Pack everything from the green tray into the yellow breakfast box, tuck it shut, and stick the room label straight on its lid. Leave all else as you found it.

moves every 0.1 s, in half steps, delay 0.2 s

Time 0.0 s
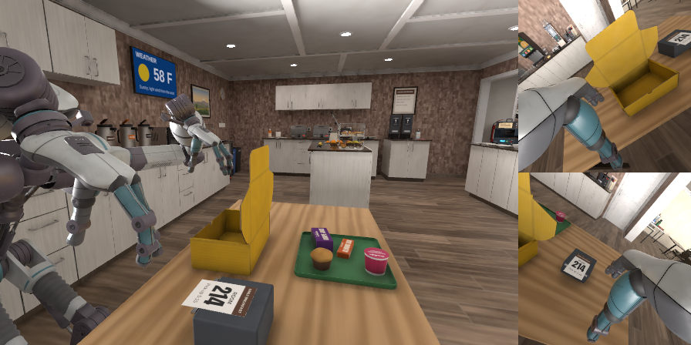C510 R443541342500600500596500471119t521486652i530630654m506630655e345550287 L451538484500600500404500529119t522514652i530370654m506370654e407535593

hold
R500496500 L500496500
R500488500e497484499 L500488500e506502494
R498474501e493468500 L498476501e508498490
R498462501e490456499 L498466501e507488491
R498456501e491450501 L498456501e507478489
R500448500e494446501 L499448498e511472487
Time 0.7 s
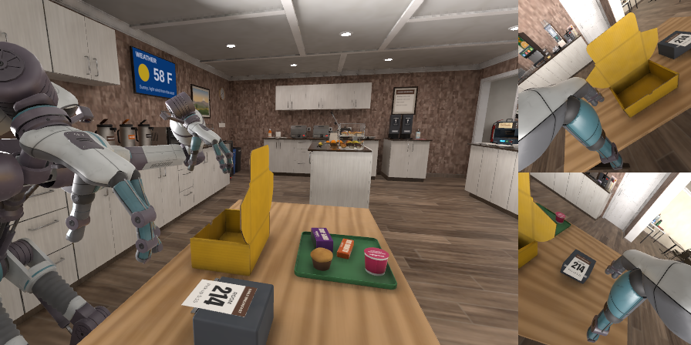C510 R443537342500600500596500471119t521486652i530630654m506630655e344544287 L451534484500600500404500529119t522514652i530370654m506370654e408534591

R500438500499500498500e497440502 L499438498e511466484
R500442500e497442502 L500442500e509466488
R500448500e494448501 L500448500499500498500e505466490
R500454500e494452501 L500454500e503466493
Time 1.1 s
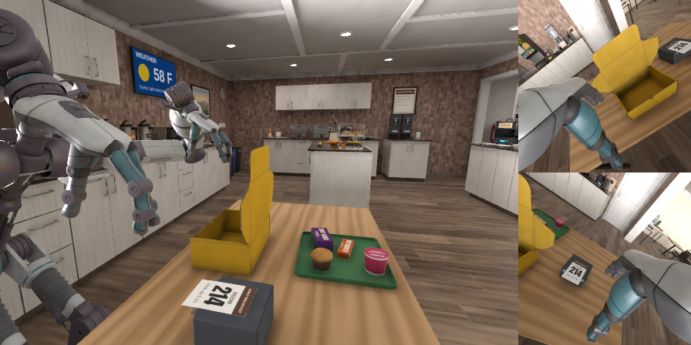C510 R443526342500600500596500471119t521486652i530630654m506630655e344532288 L451523484500600500404500529119t522514652i530370654m506370654e411528589

R500456500e494454501 L500458500e503466493
R500462500e494460501 L500464500e501468495
R500464500e494460501 L500464500e500468496
R500458500e495456503 L500456500e503466493
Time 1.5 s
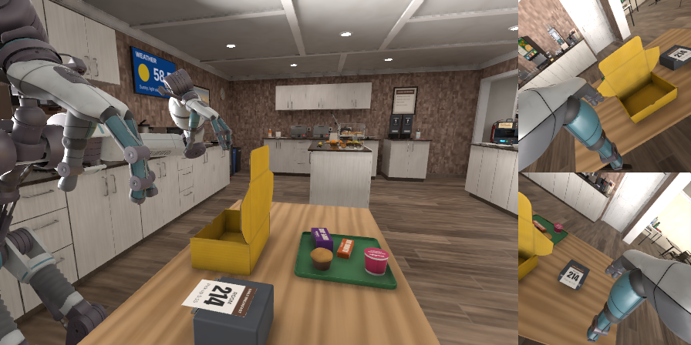C510 R443516342500600499596500471119t521486652i530630654m506630655e343523288 L451514484501600499404501529119t522514652i530370654m506370654e411521587

R500456500e494454501 L500456500e501464495
R500456500e494454501 L500458500e501464495
R500460500e494458501 L500462500e500466496
R500456500e494456501 L500458500e500464493
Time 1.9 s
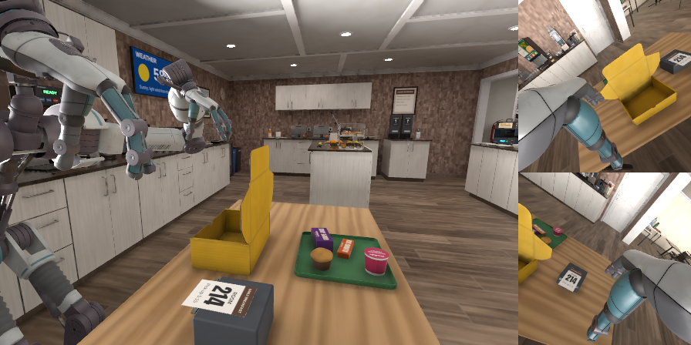C510 R443508342500600499596500471119t521486652i530630654m506630655e342514289 L451505484501600499404501529119t522514652i530370654m506370654e411514586

R500456500e492452502 L500456500e499462494
R500454500e490448503 L500452500e497458495
R500450500e490444503 L500450500e497456495
R498450501e488444503 L500450500e495456496
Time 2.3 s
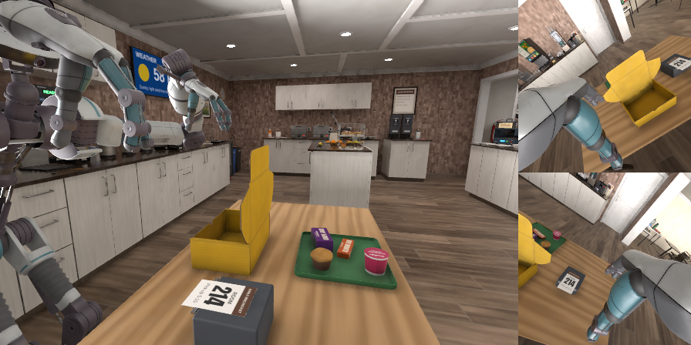C510 R443499342500600500596500471119t521486652i530630654m506630655e341504289 L451497484501600499404501529119t522514652i530370654m506370654e411507585

R500454500e488444503 L500454500e495456496
R500462500e488450503 L500460500e493462497
R502470499e486456504 L500470500e492468498
R502480499e483460503 L502480499e488472500
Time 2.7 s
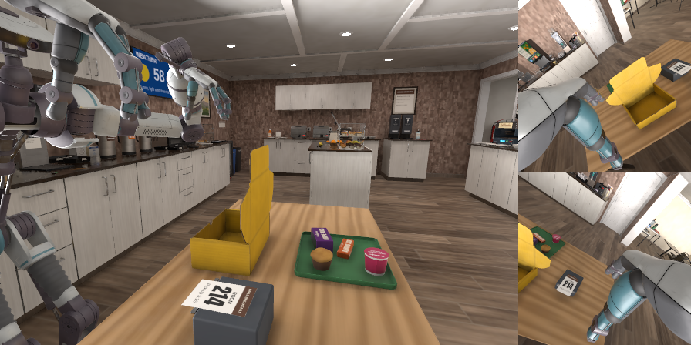C510 R443490342500600499596500471119t521486652i530630654m506630655e339493290 L451487484501600499404501529119t522514652i530370654m506370654e410498585

R502494499501500502500e488476503 L502494499501500502500e492488498
R503504501 L502502499e498500497
R503506501 Le502506496
hold
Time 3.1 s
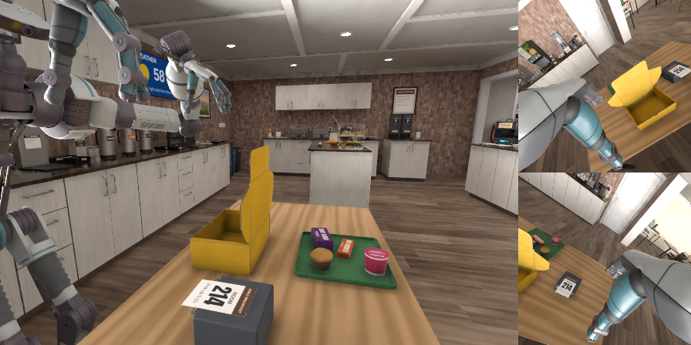C510 R443487342499600500596501471119t521486652i530630654m506630655e336488291 L451484484500600500404500529119t522514652i530370654m506370654e408495584

hold
L498496501
hold
B502503499
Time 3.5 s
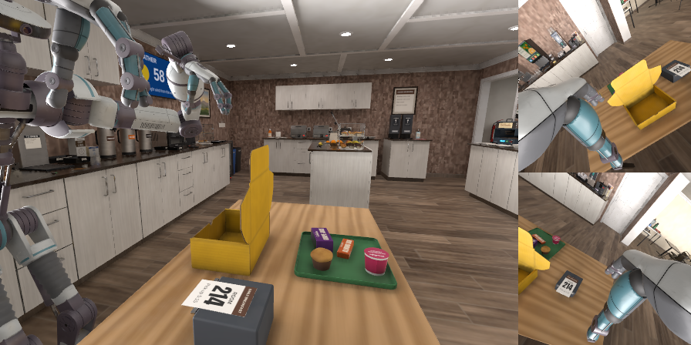C510 R444487342499600500596501471119t521486652i530630654m506630655e337488291 L451484484500600500404500529119t522514652i530370654m506370654e408496584

B504507496
B508512493
B511518490
B515523487
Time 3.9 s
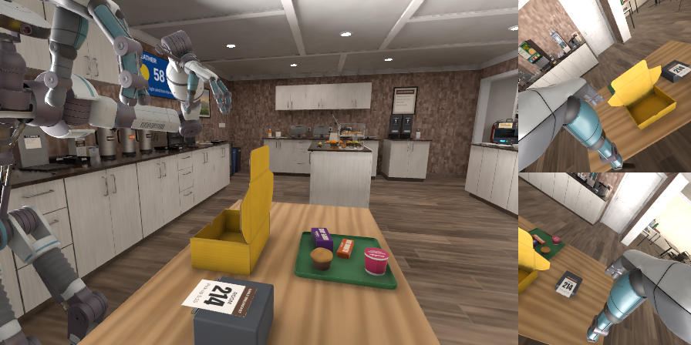C510 R444487342500600500595500470119t521486652i530630654m506630655e337488292 L452484484500600500404500530119t522514652i530370654m506370654e412496585

B518527484
B520531482
B522534481
B524536479
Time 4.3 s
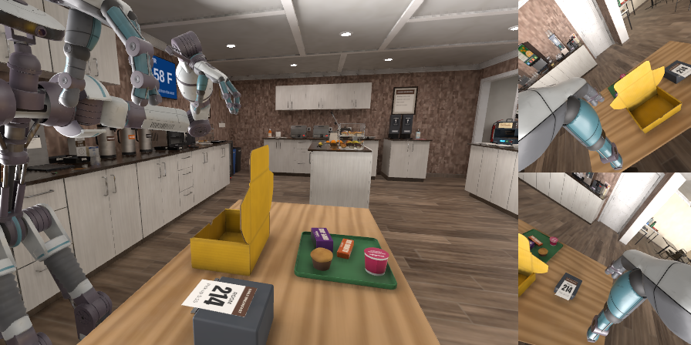C510 R448487344500600500594500467119t521486652i530630654m506630655e340488298 L462484485500600500406500533119t522514652i530370654m506370654e426496588

B525538478
B526539477
B526540477
B526539478
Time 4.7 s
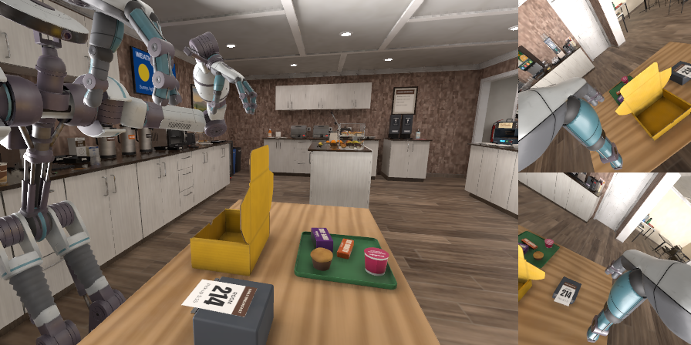C510 R455487346500600500592500461119t521486652i530630654m506630655e344488307 L478484486500600500408500539119t522514652i530370654m506370654e448496591

B525538479
B524536480
B522533480
B519530482
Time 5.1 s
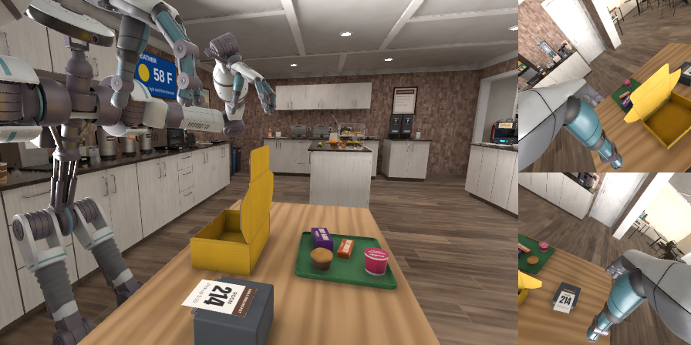C510 R463487348499600500590501456119t521486652i530630654m506630655e350488316 L494484487500600500410500544119t522514652i530370654m506370654e470496593

B517526485
B514522488
B511517490
B508512493
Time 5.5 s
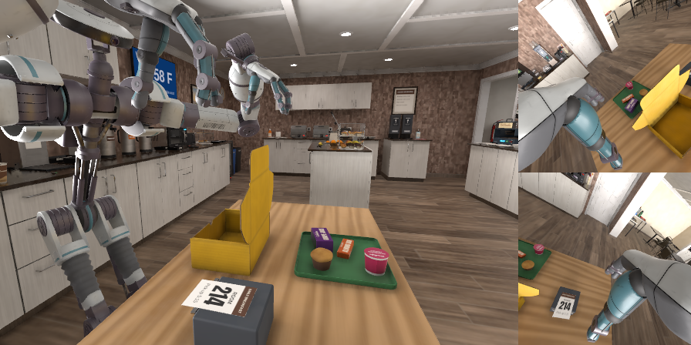C510 R468487349499600500587501451119t521486652i530630654m506630655e353488322 L506484486500600500413500548119t522514652i530370654m506370654e486496593

B504507496
hold
hold
hold
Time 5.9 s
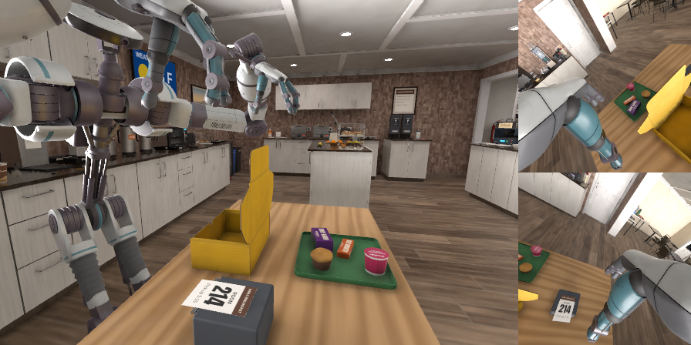C510 R471487349499600500586501450119t521486652i530630654m506630655e354488324 L511484486500600500413500550119t522514652i530370654m506370654e491496593

hold
hold
hold
hold
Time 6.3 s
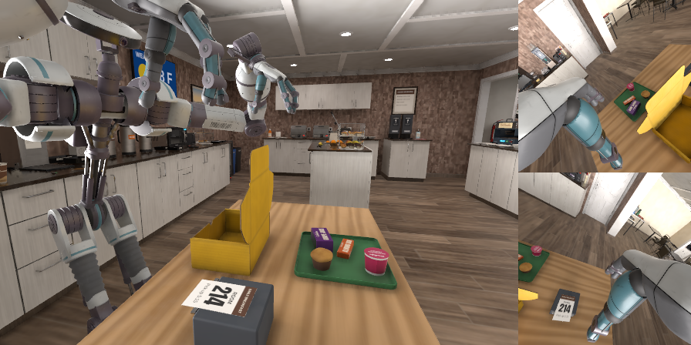C510 R470487349500600500586500450119t521486652i530630654m506630655e354488324 L510484486500600500413500550119t522514652i530370654m506370654e491496593

hold
hold
Le497490507
Le492474519
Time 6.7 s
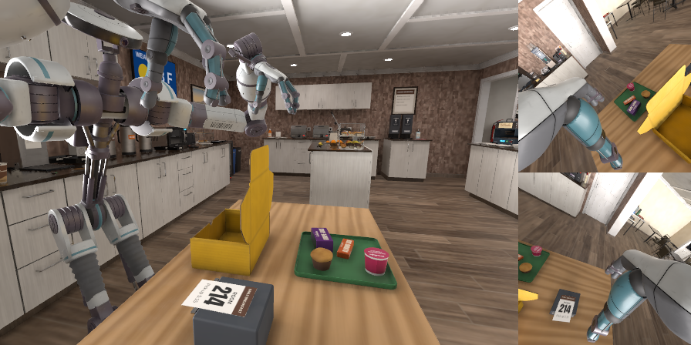C510 R470487349499600500586501450119t521486652i530630654m506630655e354488324 L510484486500600500413500550119t522514652i530370654m506370654e491496593

Le487460529
Le485456530
Le485460530
Le485458525
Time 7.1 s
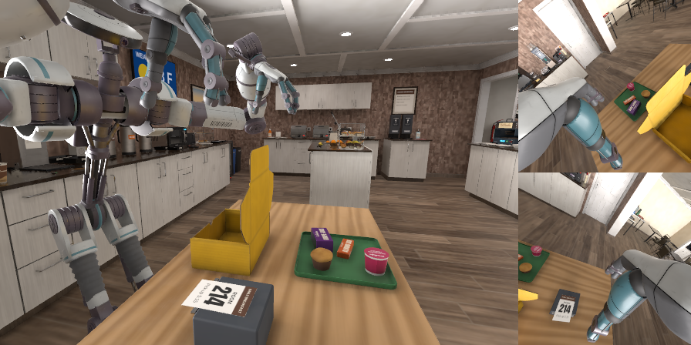C510 R470487349499600500586501450119t521486652i530630654m506630655e354488324 L510484486500600500413500550119t522514652i530370654m506370654e489489597

Le486460523
Le486462523
Le486468520
Le487468517
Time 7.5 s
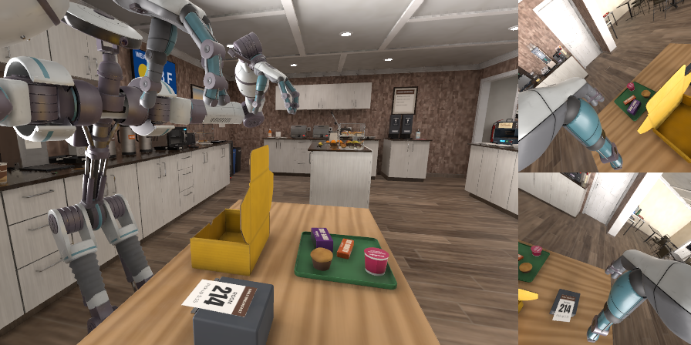C510 R470487349499600500586501450119t521486652i530630654m506630655e354488324 L510484486500600500413500550119t522514652i530370654m506370654e487481602

Le487468517
Le488470514
Le488472514
Le488472512
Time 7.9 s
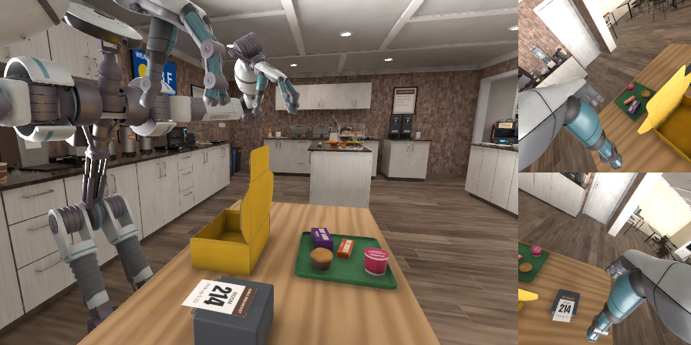C510 R470487349499600500586501450119t521486652i530630654m506630655e355488324 L510484486500600500413500550119t522514652i530370654m506370654e484475605

Le487468513
Le487468513
Le488474512
Le491476508
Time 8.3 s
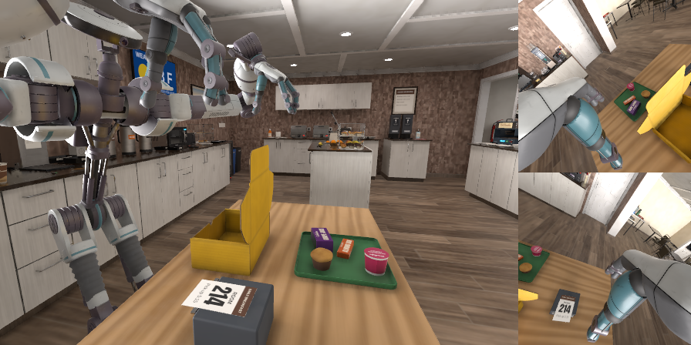C510 R470487349499600500586501450119t521486652i530630654m506630655e354488324 L510484486500600500413500550119t522514652i530370654m506370654e482469608

Le491476508
Le490472506
Re500498500 Le488474507
Le486472508
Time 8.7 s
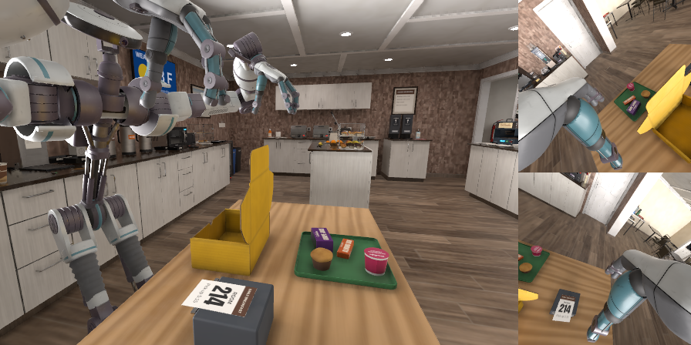C510 R470487349499600500587501450119t521486652i530630654m506630655e354488324 L510484486500600500413500550119t522514652i530370654m506370654e480464609

L501498502e487472505
Le487472505
Le488476507
Le489476504
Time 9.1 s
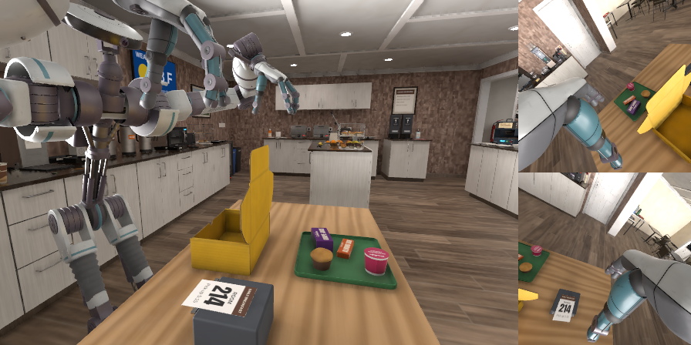C510 R470487349499600500586501450119t521486652i530630654m506630655e354488324 L510484486499600500413500550119t522514652i530370654m506370654e477459611

Le489476504
Le488472503
Le488472503
L500500500502500499500e488470503
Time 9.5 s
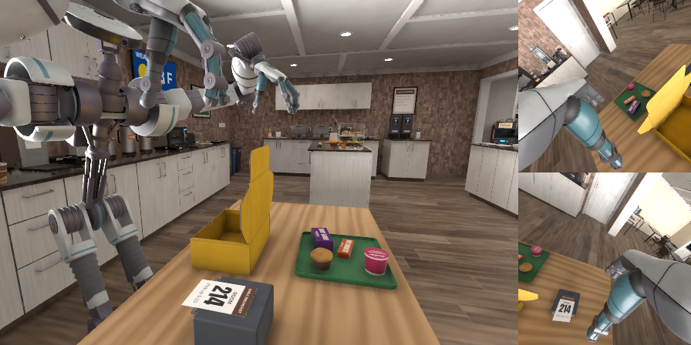C510 R470487349499600500586501450119t521486652i530630654m506630655e354488324 L510484486499600500413500550119t522514652i530370654m506370654e475453612

Le489474502
hold
hold
hold
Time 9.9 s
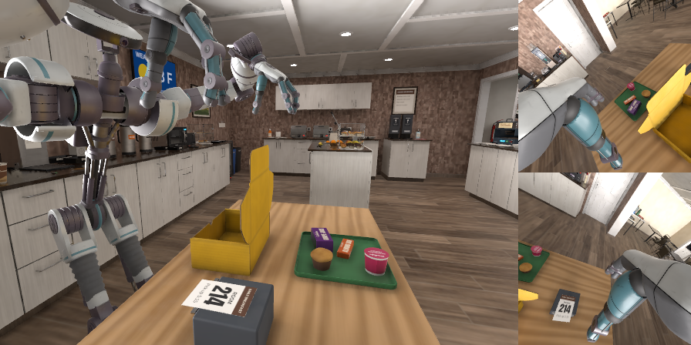C510 R470487349499600500586501450119t521486652i530630654m506630655e354488324 L510484486500600500413500550119t522514652i530370654m506370654e473449612

hold
Rt500501500i500499500m500499500 L510522489e512512493
Rt500504501i500496501m500496500 L521546476498498501500t500499500i500501500m500502500e525524483
Rt500507501i500493501m500493500 L536578462496490505500t500495501i500505501m500505500
Rt500509501i500491501m500490500 L548594452493480509500t500492501i500508501m500508500
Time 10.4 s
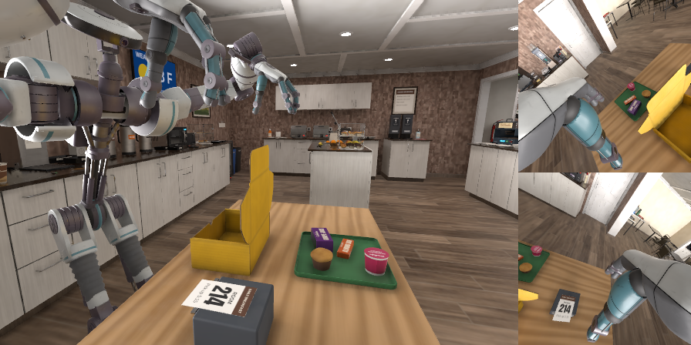C510 R470487349500600500586500450119t521487652i530628654m506630654e354488324 L511487485500600500413500550119t522514652i530370654m506370654e475451611

Rt500510500i500491500m500490500 L553606448492470514500t500490501i500509501m500510500
Rt500510500i500491500m500489500 L553608445490464515500t500490500i500509500m500511500e546500437
Rt500510500i500490500m500489500 L553608445489460516500t500490500i500510500m500511500
Rt500510500i500490500m500489500 L551608446488460514500t500490500i500510500m500510500
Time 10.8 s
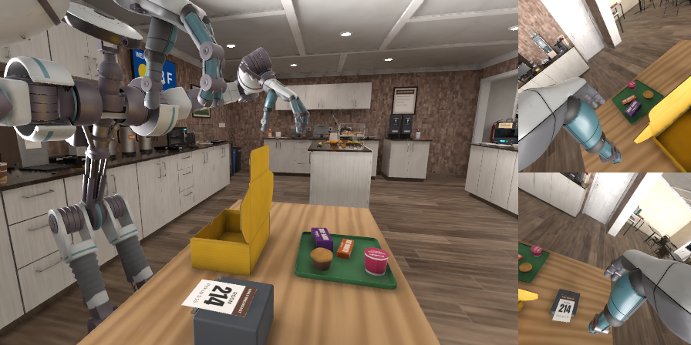C510 R470487349499600500586501450098t522499653i530616655m506618654e354488324 L520505475492600495407494536102t522503653i530381655m506380654e484453600

Rt500511500i500490500m500490500 L551610446489462513500t500490500i500510500m500510500e547518430
Rt500511500i500490500m500490500 L551610446491468512500t500489500i500510500m500511500e546518428
Rt500503500i500499500m500499500 L552608443493478509500t500497500i500501500m500501500e542524426
Rt500513499i500492499m500495499 L549608442495488503500t500487499i500507499m500504499e540534427
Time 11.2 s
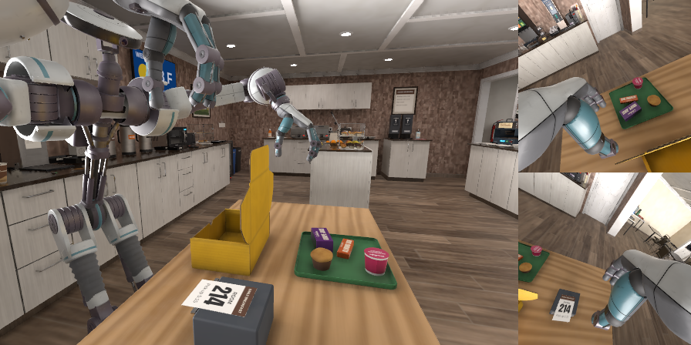C510 R470487349499600500586501450071t522512653i530603655m506604654e354488324 L530527464484598486402485511076t522491653i530394655m506394654e493456586

Rt500499500i500497500m500497500 L549606442497494499500t500499500i500502500m500503500e538538424
Rt500501500i500497500m500496500 L548606443t500498500i500504500m500504500e534536421
Rt500507500i500494500m500497500 L544606445t500491500i500507500m500504500e531540423
Rt500501500i500499500m500499500 L539606449t499500500i500501500m500501500e527544428
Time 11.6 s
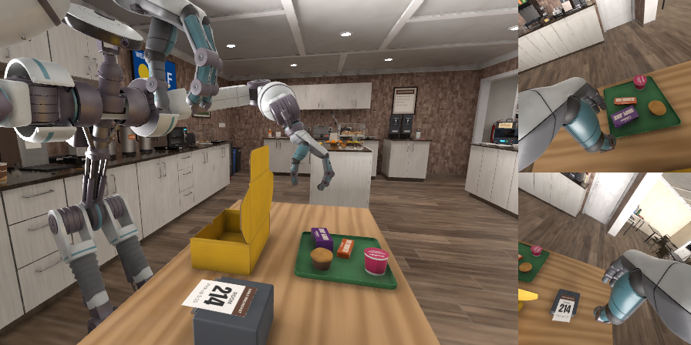C510 R470487349499600500586501450059t522519653i530597655m506598654e354488324 L540549452481597482402482504063t522483653i530400655m506399654e501462571

Ri500501500 L530590461t500502500e520542444
L521560473t500505500e511526461
Ri500502500 L510532489e506518483
Lt500501500e501506495
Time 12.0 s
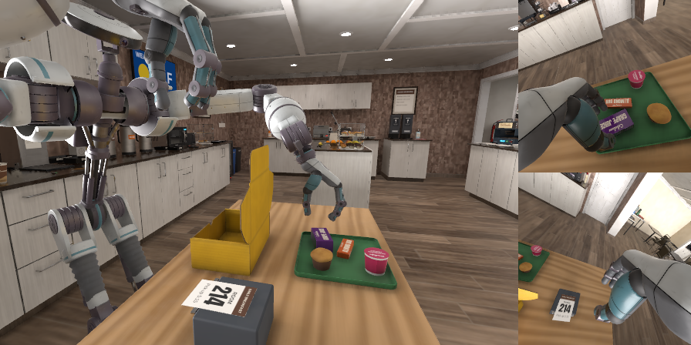C510 R470487349499600500586501450056t521520653i530596655m506597654e354488324 L547568443481597482402482504060t521482653i530401655m506401654e505470558

hold
hold
hold
hold
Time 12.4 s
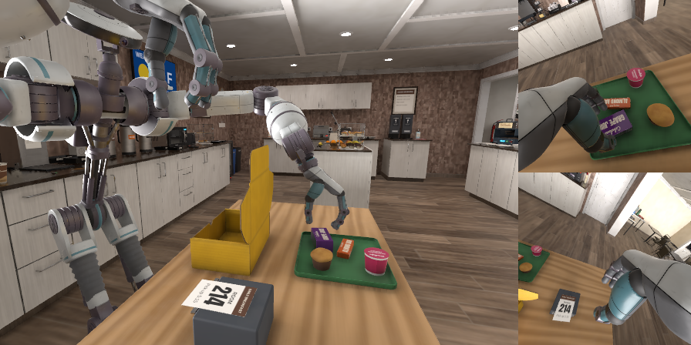C510 R470486349500600500587500450057t521519653i530597655m506597654e354488324 L548570442482597481402483504061t521483653i530401655m506401654e505470558

hold
R500500500 L502498499
R500500500
hold
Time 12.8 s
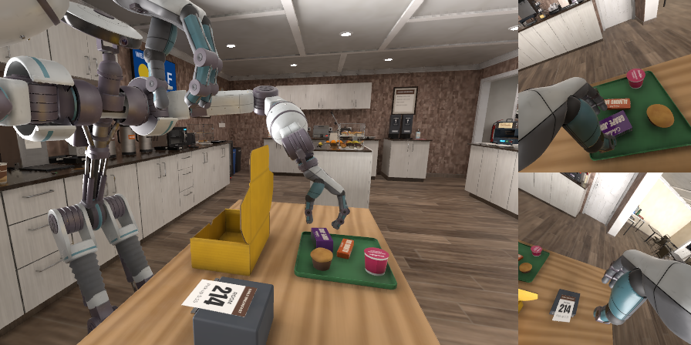C510 R470487349499600500586501450057t521519653i530597655m506597654e354488324 L548571442482597482402483504062t521483653i530401655m506401654e505471558

hold
L500522500
L498544501
L498554501
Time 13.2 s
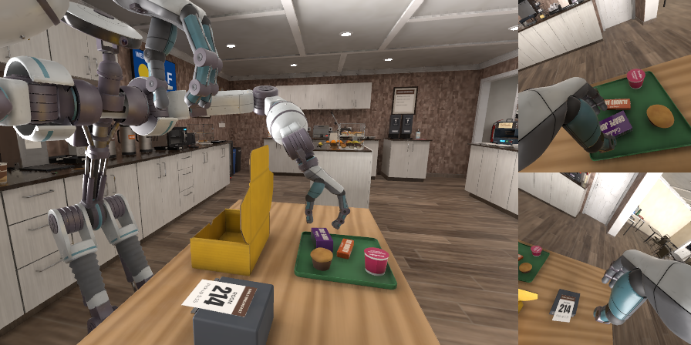C510 R470487349499600500586501450057t521519653i530597655m506597654e354488324 L548571442482597481402483504062t521483653i530401655m506401654e505471557

L500546500
L499538498
L497536499e503512489
L500520500e502504492
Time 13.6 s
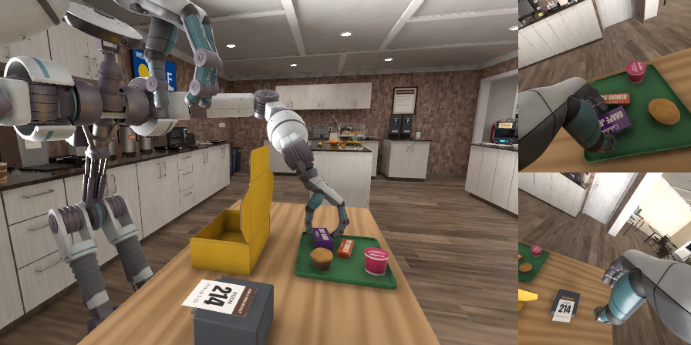C510 R470487349499600500586501450057t521519653i530597655m506597654e354488324 L548581442482597482402482504062t521483653i530401655m506401654e506477556

hold
hold
Lt500498500i500502500m500501501
Lt500495500i500505500m500504501
Lt500495500i500505500m500504500
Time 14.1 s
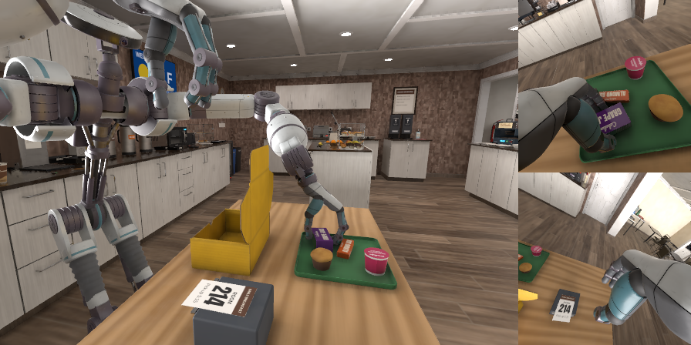C510 R470487349499600500586501450057t521519653i530597655m506597654e354488324 L548584442483597482402483504061t521483653i530401655m506401654e506477555

Lt500495500i500505500m500505500
Lt500501500i500505500m500505500
Li500506500m500504500
Li500506500m499500500
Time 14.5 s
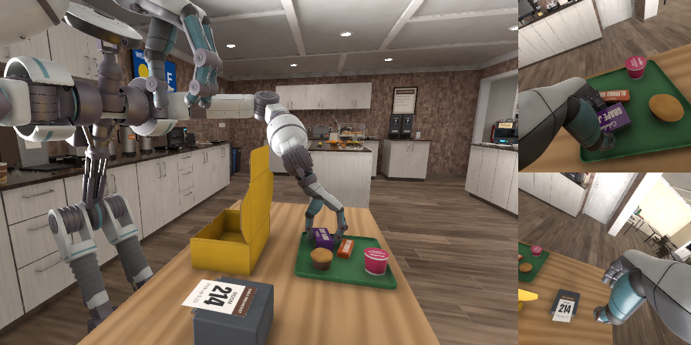C510 R470487349499600500586501450057t521519653i530597655m506597654e354488324 L548584442483597482402483504051t522478653i530407655m506407654e506477555

Lt500499500i500501500m499500500
Lt500495500i500502500m500501500
Lt500491499i500503499m500502500
Lt501490499i500506499m500503500
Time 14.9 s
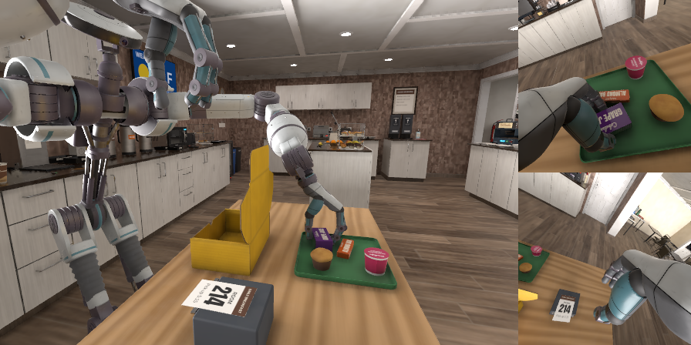C510 R470487349499600500586501450057t521519653i530597655m506597654e354488324 L548584442482597482402483504050t521480653i530411655m506409654e506477555

hold
Lt501490499i500508498m500504499
Lm500504499
hold
Li500507499
hold
hold
L498500501
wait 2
